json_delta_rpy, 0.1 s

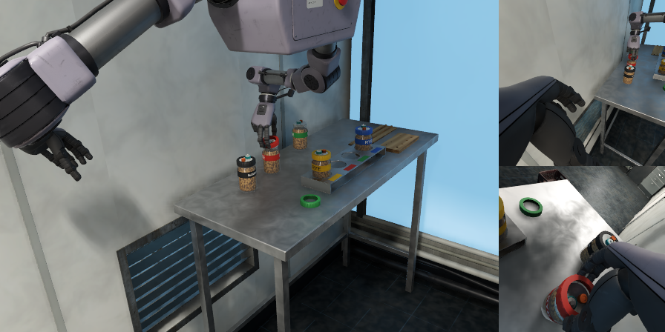R 421 -426 133, 5 -22 -97, -25 94 -22, 58, tips 15 10 125, 24 83 125, 5 84 125, -12 43 56, -28 40 51. L 351 331 322, -31 -39 -87, -77 64 -2, 87, tips 15 4 124, 25 -97 126, 5 -98 126, -15 -98 121, -38 -95 107. Base. Camera -559 744 687, 63 -67 -39, -75 -66 -7

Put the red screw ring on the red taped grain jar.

{"right": {"position": {"x": 0.2, "y": -1.5, "z": -0.7}, "grip": 0.45}, "left": {"grip": 0.91}}
